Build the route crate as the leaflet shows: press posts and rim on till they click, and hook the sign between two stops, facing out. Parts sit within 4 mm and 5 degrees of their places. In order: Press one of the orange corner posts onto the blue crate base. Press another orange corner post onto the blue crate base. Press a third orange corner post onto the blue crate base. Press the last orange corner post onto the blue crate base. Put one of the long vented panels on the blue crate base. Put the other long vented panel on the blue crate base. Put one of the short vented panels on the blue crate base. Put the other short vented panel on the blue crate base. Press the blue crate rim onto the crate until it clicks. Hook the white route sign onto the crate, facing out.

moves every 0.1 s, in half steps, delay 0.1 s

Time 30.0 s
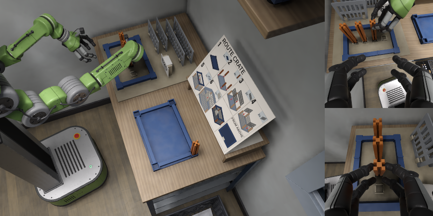C561 R453782481480580557594500534020t518483647i518518647m482514646r482486646e408730394 L409763471555583509517500401059t518537647i518463647m482463647r482537647e308740440

Rt500525488i500469484m500471484r500529484
R500502500t500532482i500458474m500464474r500536474
Rm500469478r500531478
Rt500530483i500458474
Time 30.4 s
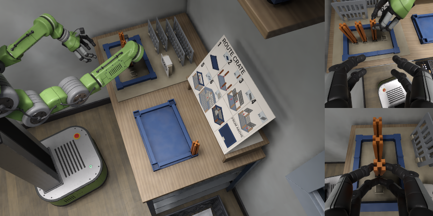C561 R453782481480580557594500534016t518486646i518518646m482505643r482495642e408731394 L409763471555583509517500401059t518537647i518463647m482463647r482537647e308740440

hold
hold
R498480499
R500458492
R507436467500510500500
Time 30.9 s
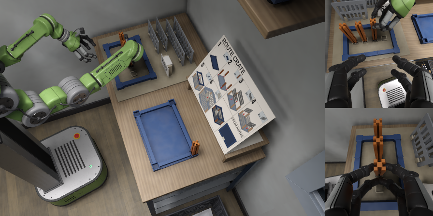C561 R453780481480580557594500534016t518486646i518518646m482505643r482495642e408731394 L409763471555583509517500401059t518537647i518463647m482463647r482537647e308740440

R512432431500522500500
R517454399500530500500
R521484378501536502500 L497498497
R525498371501538502500
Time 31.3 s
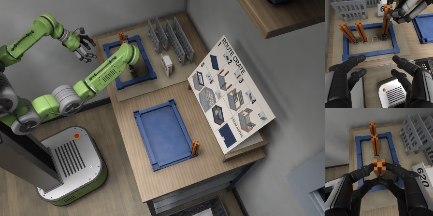C561 R457769465490580559599499517016t518486646i518518646m482505643r482495642e403732385 L409763471555583509517500401059t518537647i518463647m482463647r482537647e308740440

R527502370500540500500
R528502372498540501500
R527502375498540501500
R525502375500540500500
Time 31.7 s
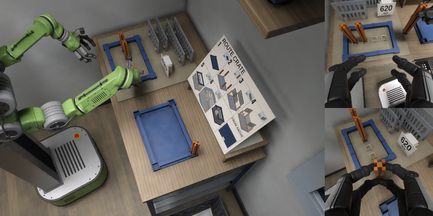C561 R463769440506580560600500491016t518486646i518518646m482505643r482495642e391737370 L409763471555583509517500401059t518537647i518463647m482463647r482537647e308740440

R524502373500540500500
R524502373498540501500
R527500375498540501500
R527502377498542501500
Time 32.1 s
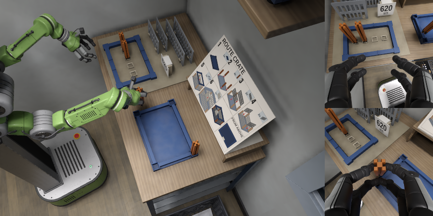C561 R469770413523580556592500462016t518486646i518518646m482505643r482495642e381739361 L409763471555583509517500401059t518537647i518463647m482463647r482537647e308740440

R525502377499542498500
R523502378499540498500
R523500376498540501500
R523500378498542501500
